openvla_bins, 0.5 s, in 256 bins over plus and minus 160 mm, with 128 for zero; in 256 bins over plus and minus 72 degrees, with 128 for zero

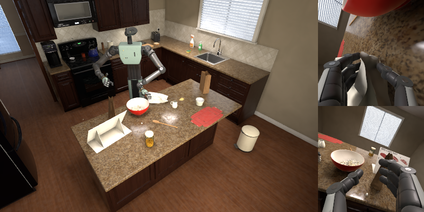R -587 -258 2214, 65 53 -55, -66 3 -75, 36, tips 0 -27 145, 23 26 146, 0 26 147, -23 26 147. L -137 -88 2387, 53 81 -24, -58 56 59, 29, tips 0 23 145, 23 -31 147, 0 -24 145, -23 -22 147. Base. Camera 2303, 0 -81 -59

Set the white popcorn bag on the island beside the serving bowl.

128 128 128 128 128 128 72 128 128 128 128 128 128 128 128 128 128 128 128 128 128 128 128 128 128 32 128 125 128 128 132 128 128 131 128 128 131 128 128 128 128
